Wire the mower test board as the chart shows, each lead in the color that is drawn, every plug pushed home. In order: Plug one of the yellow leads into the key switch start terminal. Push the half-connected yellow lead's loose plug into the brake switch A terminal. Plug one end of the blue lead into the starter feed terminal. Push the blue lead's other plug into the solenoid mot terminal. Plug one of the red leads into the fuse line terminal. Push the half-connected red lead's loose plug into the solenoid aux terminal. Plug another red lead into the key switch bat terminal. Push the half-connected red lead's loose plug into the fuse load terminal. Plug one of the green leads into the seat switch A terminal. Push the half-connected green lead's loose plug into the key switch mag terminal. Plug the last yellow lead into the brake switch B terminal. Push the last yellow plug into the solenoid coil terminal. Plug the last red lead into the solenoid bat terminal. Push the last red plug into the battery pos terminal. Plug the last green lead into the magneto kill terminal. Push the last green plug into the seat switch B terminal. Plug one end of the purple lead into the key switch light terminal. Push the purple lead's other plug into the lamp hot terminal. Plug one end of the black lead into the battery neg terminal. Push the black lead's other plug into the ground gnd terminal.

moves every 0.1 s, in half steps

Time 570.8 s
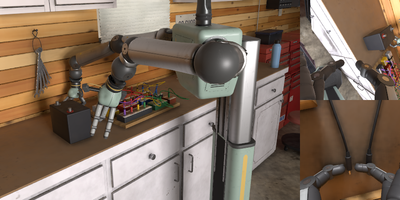C519 R381666673491599493424488437017t500482628i523602629m500516630r477602629e456564657 L447601501455579542493450586024t500521645i523402633m500480647r477397629e532538417

Rt500499500i500500499m500499500r500501500
Rt500502499i500499501m500497499r500499501
Rt500500501i500503498m500503502r500502498
Rt500502501m500499502
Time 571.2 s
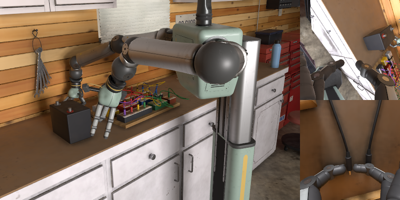C519 R381666673491599492424488437013t500483628i523602629m500514629r477601630e456564657 L447601501455579542493450586024t500521645i523402633m500480647r477397629e532539417

Rt500504501m500497502
Rt500504501
Rt500504501m500496501
Rt500499500m500498500
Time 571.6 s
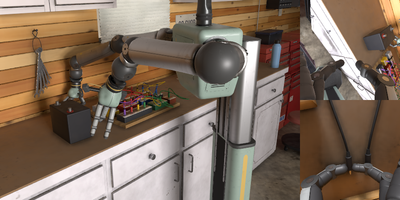C519 R381666673490599492424488437007t500486629i523603629m500511631r477602629e456564657 L447601501455579542493450586024t500521645i523402633m500480647r477397629e532539417

Rt500502498i500499501m500495497r500499501
Rt500505496i500496504m500490493r500497503
Rt500509495i500492506m500487492r500495505
Ri500493506r500494505
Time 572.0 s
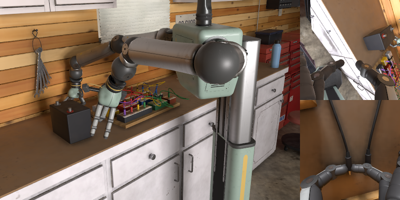C519 R381666673490599492424488437005t500487628i523597634m500510629r477599632e456564657 L447601501455579542493450586024t500521645i523402633m500480647r477397629e532539417

Ri500494505r500494505
Rt500508496i500493505m500487493r500494505
Rr500493505
hold
